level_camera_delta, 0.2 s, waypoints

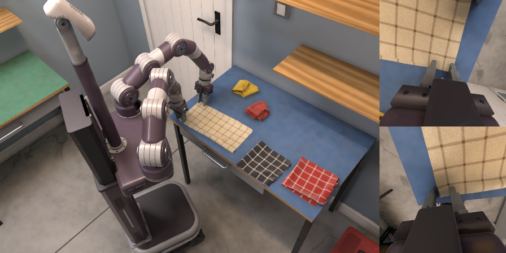R -167 1293 1162, 5 100 3, 75 -2 -66, 38. L -47 1290 1273, -17 96 -21, -77 0 64, 33. Base. Camera 2066, -7 76 65, 100 9 0

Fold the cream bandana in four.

R501504499500500500496 L500503500500500500503 B500500500
